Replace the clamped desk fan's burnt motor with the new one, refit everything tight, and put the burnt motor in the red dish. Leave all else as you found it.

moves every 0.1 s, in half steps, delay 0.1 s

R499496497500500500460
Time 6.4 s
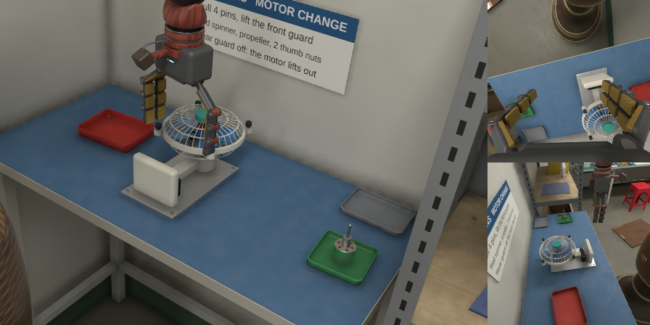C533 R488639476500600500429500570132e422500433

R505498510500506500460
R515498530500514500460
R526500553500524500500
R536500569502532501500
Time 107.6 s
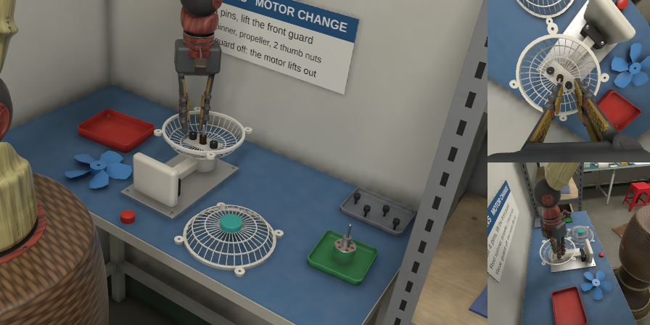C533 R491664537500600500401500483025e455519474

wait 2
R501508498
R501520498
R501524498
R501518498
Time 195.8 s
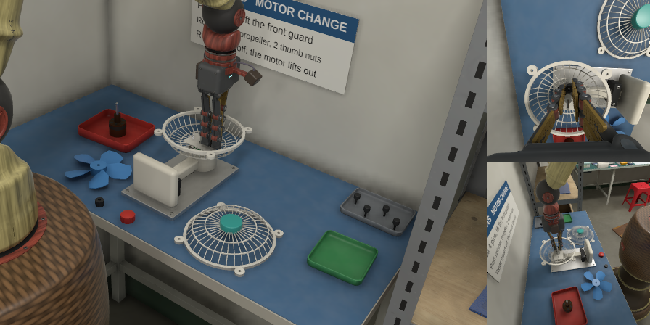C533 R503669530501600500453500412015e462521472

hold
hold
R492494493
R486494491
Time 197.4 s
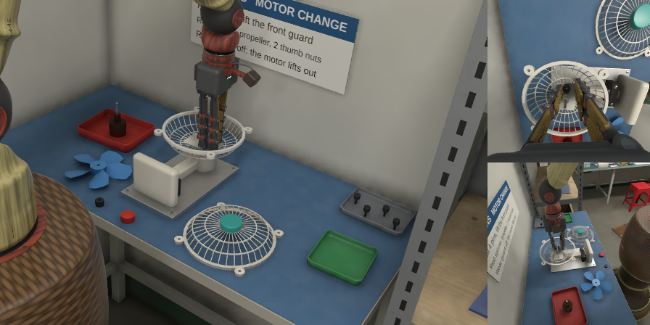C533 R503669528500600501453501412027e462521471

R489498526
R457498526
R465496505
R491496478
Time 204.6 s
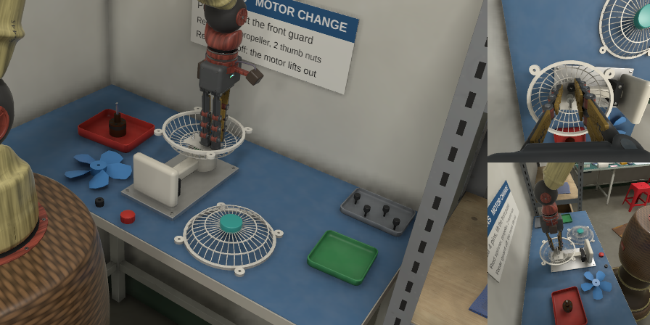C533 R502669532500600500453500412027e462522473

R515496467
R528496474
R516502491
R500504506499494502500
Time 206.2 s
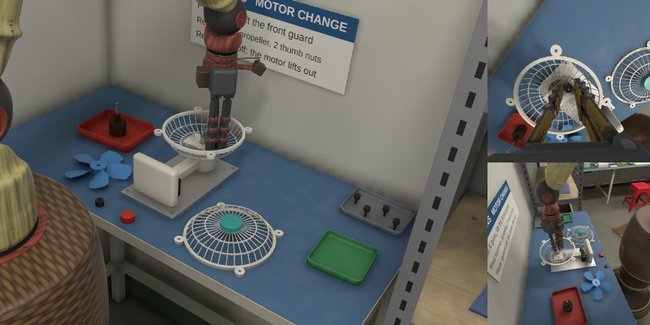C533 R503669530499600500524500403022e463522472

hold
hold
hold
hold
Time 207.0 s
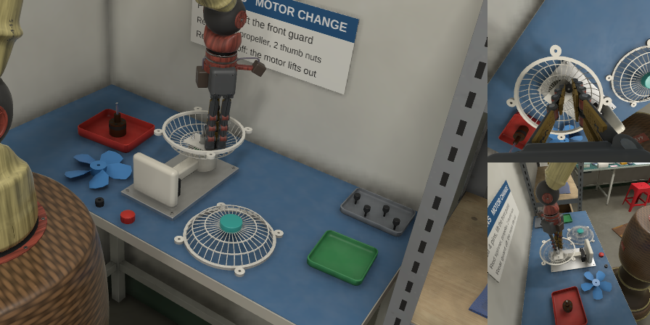C533 R503670530500600501517501401015e463522472

R499496496498564499500
R499496497500542500500
hold
hold
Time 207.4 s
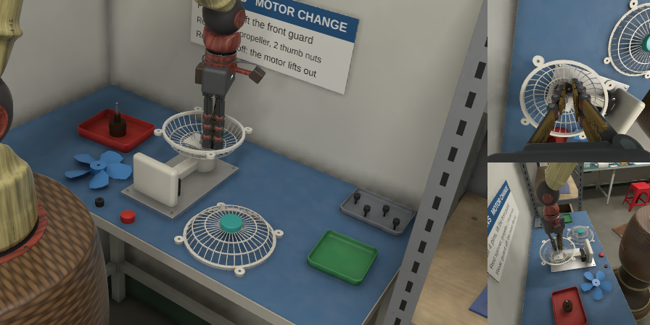C533 R503670530500600500477500403014e462522472

R499496496
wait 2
R499496496500528500500
R499496496500552500500
R499496496500540500500
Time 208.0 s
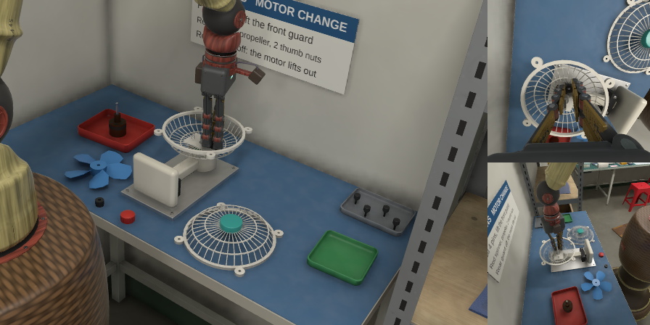C533 R503670530500600501469501405014e462522472

hold
hold
hold
hold
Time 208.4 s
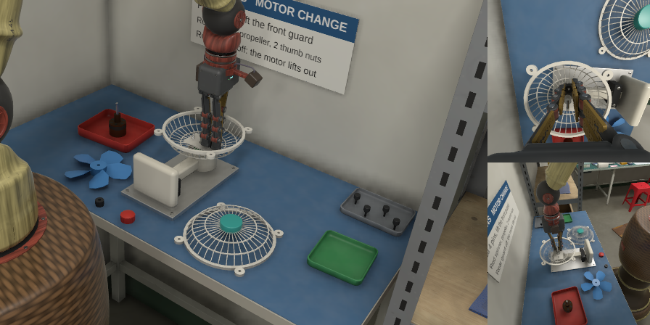C533 R503670530500600501454501411014e462522472

hold
R499496496500502500511
hold
hold
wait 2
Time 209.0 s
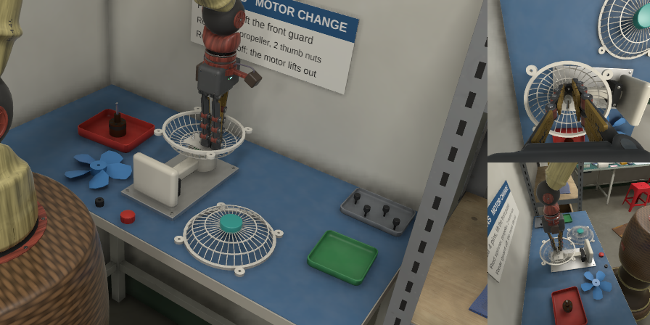C533 R503670530500600501453501412022e462522472

hold
R500484500
R500464500
R494442494
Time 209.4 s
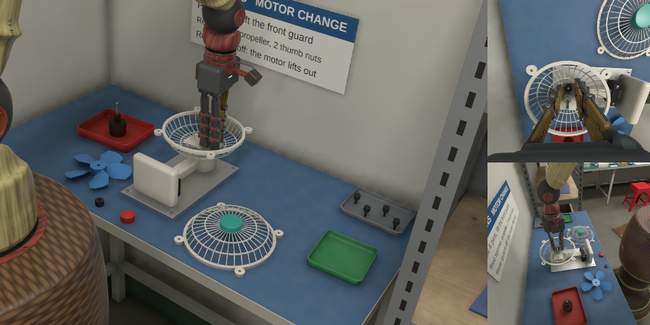C533 R503668530500600501453501412025e462522472

R484426486
R461436472499502502500
R435464457499504502500
R416492444
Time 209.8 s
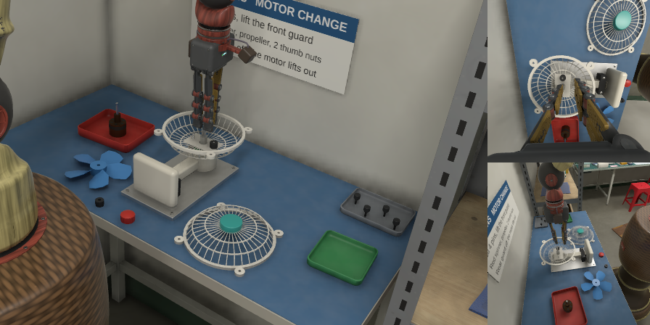C533 R497655526500600501452501412025e456513464

R409502439500504500500
R409506437
R409508437499504502500
R409508437497504501500
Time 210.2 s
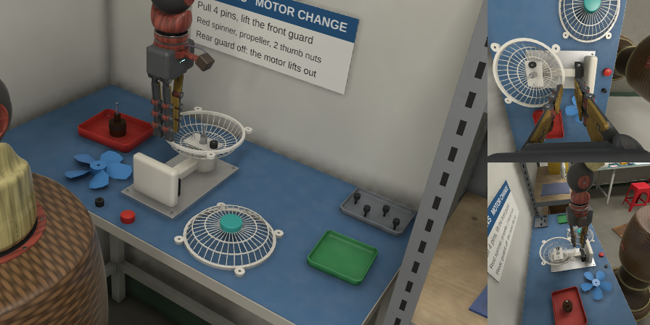C533 R477656513501600501450501414025e445507455

R409506439497504501500
R411506440499504502500
R411508440499504502500
R425522447499504502500
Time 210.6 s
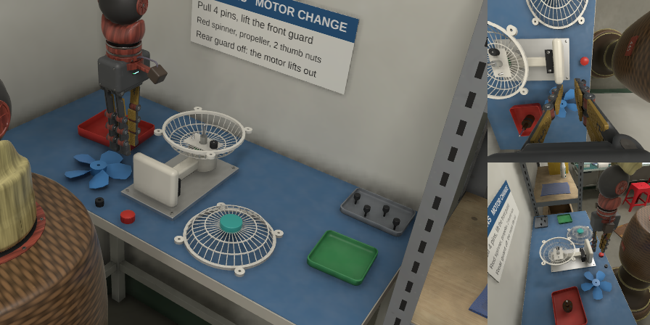C533 R458658501501600500447501415025e436503447

R446546460
R469568479
R488580492
R499576497
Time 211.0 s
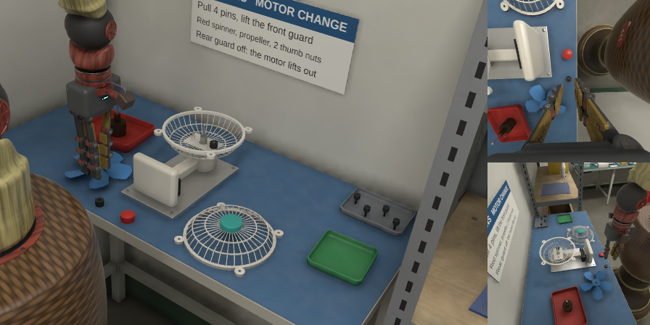C533 R447670494501600500446500416025e433505450

R501560496
R499536496
R499512496
hold
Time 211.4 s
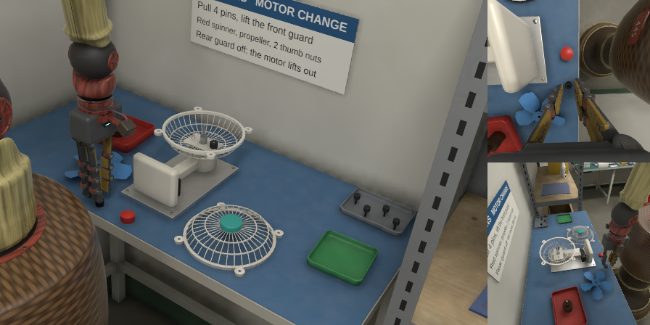C533 R447682494500600500446500416025e437514462

hold
hold
hold
hold
R500498500
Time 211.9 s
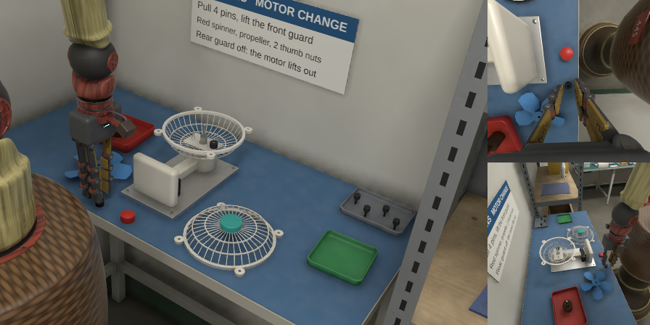C533 R447682494500600500446500416025e437514462

hold
hold
hold
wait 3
R501510498
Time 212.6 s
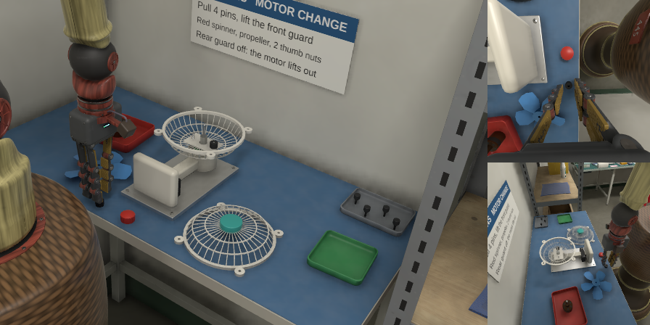C533 R447682494500600500446500416025e437514462

R501520498
R501524498
R500518500
R499508497
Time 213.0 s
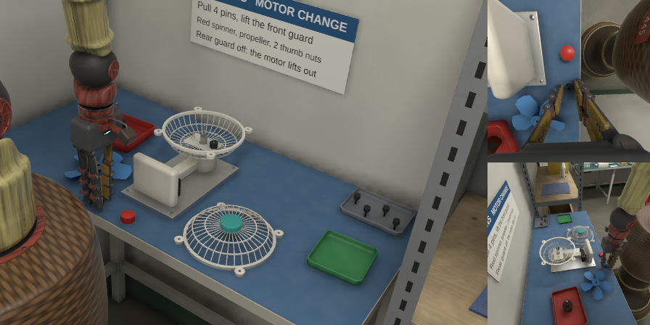C533 R448687495500600500446500416025e438517465

R499500496
hold
R501498498500500500474
R501496498
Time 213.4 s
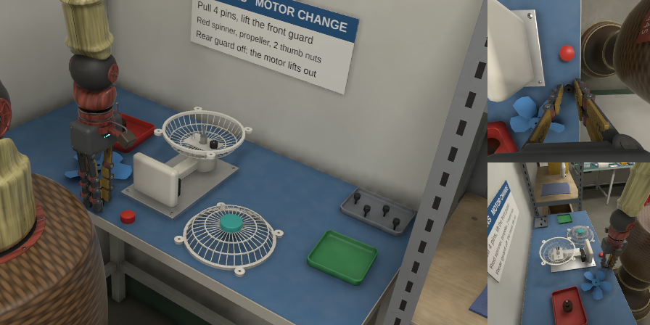C533 R448688494500600500446500416025e438518466

hold
hold
hold
hold
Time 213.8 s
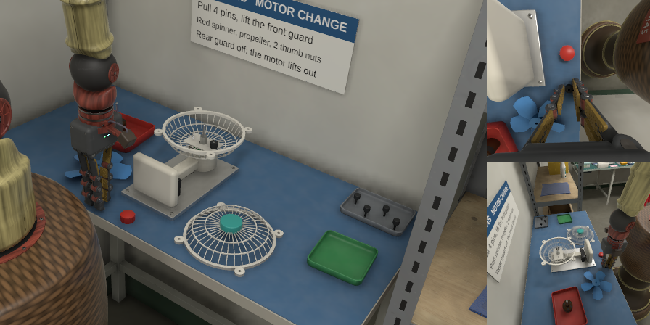C533 R448687494500600500446500416016e438518466

hold
hold
hold
hold
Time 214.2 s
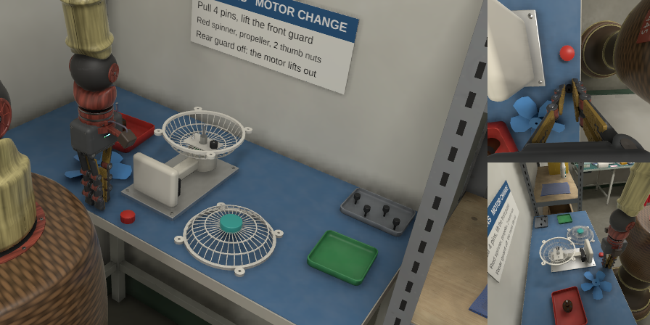C533 R448687494500600500446500416015e438518466

R499494497
R501476498
R501452498
R501424498
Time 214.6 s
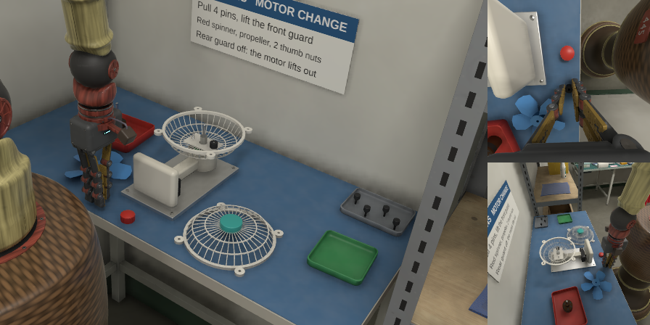C533 R448684494500600500446500416014e438517465

R502406501
R503400503500502500500
R508408507
R523434520
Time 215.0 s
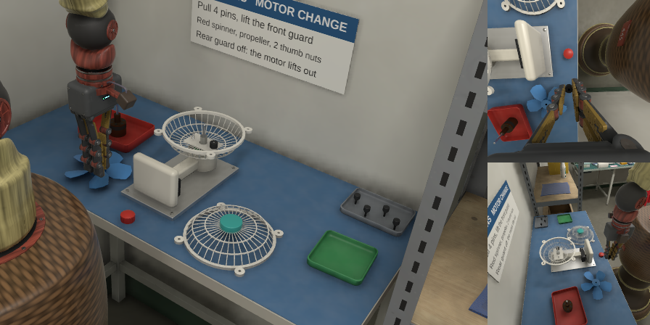C533 R448665495500600501445501416014e433505449

R538460538499502502500
R556480559499504502500
R567488569500504500500
R572492573501504498500
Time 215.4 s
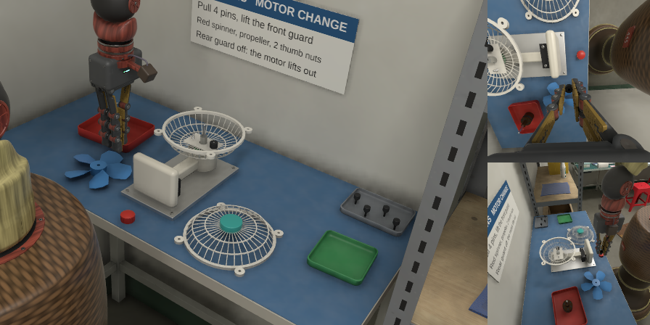C533 R457658505499600500444499417014e434503447

R570490573501504498500
R570490573501504498500
R572490573503504499500
R572490573503504499500
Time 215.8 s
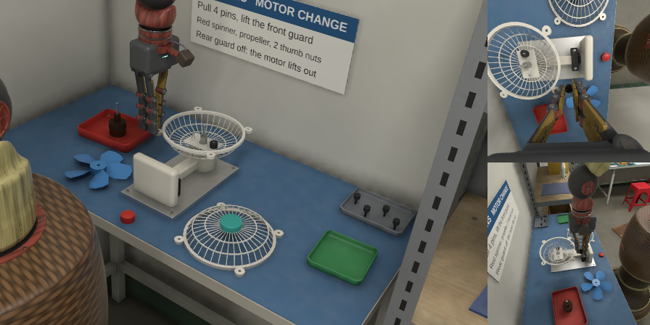C533 R473656522499600499441499419014e442507458

R570490573501504498500
R561496563501504498500
R546504550
R527516526503502499500
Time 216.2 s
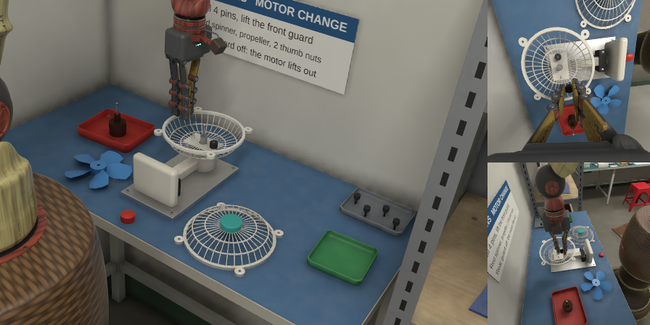C533 R487656537499600499439499421014e451514469

R508524507
R501518498
hold
hold
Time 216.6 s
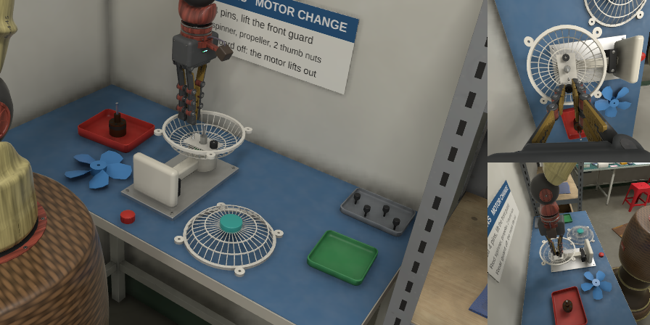C533 R490660539500600500438500421014e453518473

hold
R499498497
hold
R498498495
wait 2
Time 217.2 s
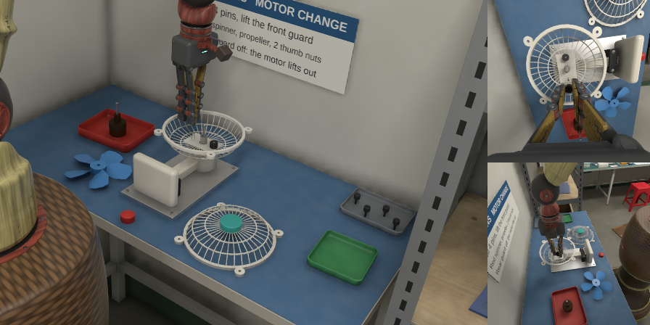C533 R489660539500600500438500421014e453518473

hold
R501496498
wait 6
R501494496
hold
hold
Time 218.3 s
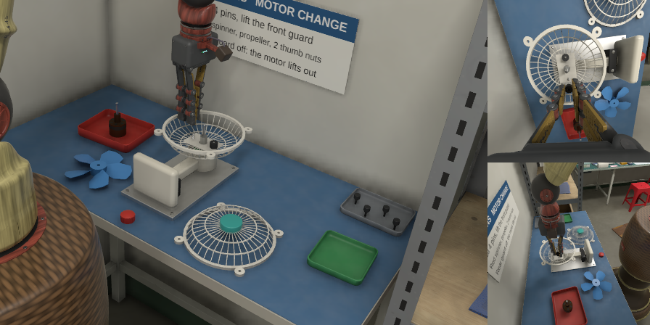C533 R489660539500600500438500421014e453518473

R499498497
hold
hold
hold
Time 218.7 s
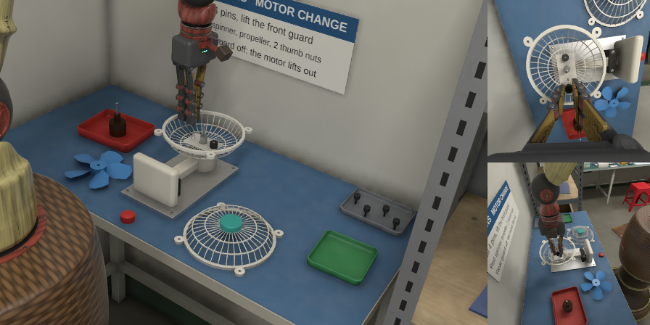C533 R489660539500600500438500421014e453518473

hold
R506514494
R512530489
R510534489
R504524493
